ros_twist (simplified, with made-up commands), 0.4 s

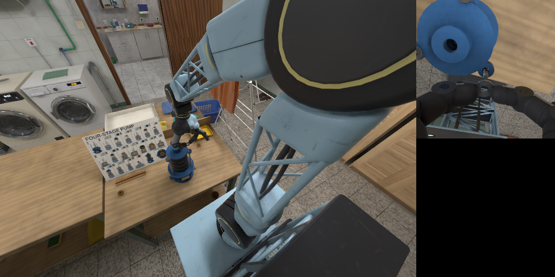R 450 16 1101, -1 0 -100, 16 -99 0, 14, tips 0 -22 157, 30 100 174, 0 16 160, -30 101 174. Base. Camera 8 163 1631, 58 -35 -73, -51 -86 0

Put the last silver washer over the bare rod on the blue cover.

twist: {linear: {x: -0.001, y: -0.002, z: -0.025}, angular: {x: 0.00, y: 0.00, z: 0.00}}
gripper: {position: 0.000}
thumb: {thumb_x: 0.000, thumb_y: 0.000, thumb_z: 0.000}
index: {index_x: 0.000, index_y: 0.000, index_z: 0.000}
middle: {middle_x: 0.000, middle_y: 0.000, middle_z: 0.000}
ring: {ring_x: 0.000, ring_y: 0.000, ring_z: 0.000}
cmd_vel: {linear: {x: 0.000, y: 0.000}, angular: {z: 0.000}}
